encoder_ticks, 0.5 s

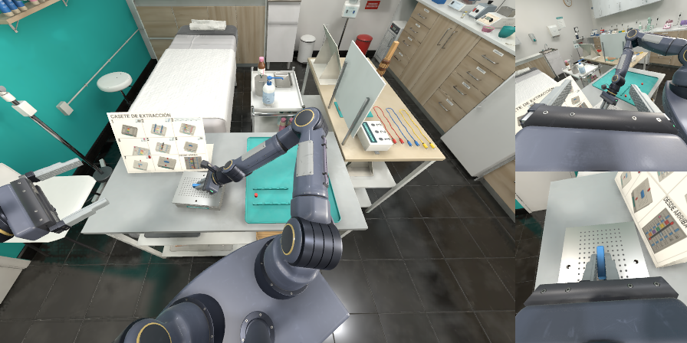R joints 33 67 39 109 16 -12 83, 525 -33 76, 47 63 -62, 80 -60 0, 14. L joints 10 8 -15 110 63 85 40, 413 175 436, 25 -96 -16, -94 -20 -27, 110. Torso joints 583. Base. Head -32 55. Camera 34 -37 786, 49 -30 -82, -52 -85 0
2425,2813,2487,3288,2227,1915,2989,14,2161,2135,1880,3296,2764,3013,2507,110,583,0,0,2048,1689,2676

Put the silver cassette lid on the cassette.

2440,2835,2491,3279,2210,1920,2978,0,2161,2135,1880,3296,2764,3013,2507,110,584,0,0,2048,1689,2676
